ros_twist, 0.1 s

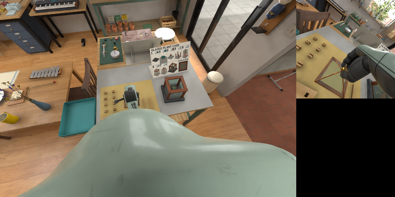R 533 29 171, 3 0 -100, 100 -3 3, 12, tips 20 40 149, 30 71 150, 8 71 150, -13 52 68. Camera 92 -15 934, 45 -11 -89, -23 -97 0

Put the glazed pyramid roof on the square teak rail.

twist: {linear: {x: 0.001, y: -0.193, z: 0.108}, angular: {x: 0.00, y: 0.00, z: 0.00}}
gripper: {position: 0.000}
thumb: {thumb_x: 0.000, thumb_y: 0.000, thumb_z: 0.000}
index: {index_x: 0.000, index_y: 0.000, index_z: 0.000}
middle: {middle_x: 0.000, middle_y: 0.000, middle_z: 0.000}
ring: {ring_x: 0.000, ring_y: 0.000, ring_z: 0.000}
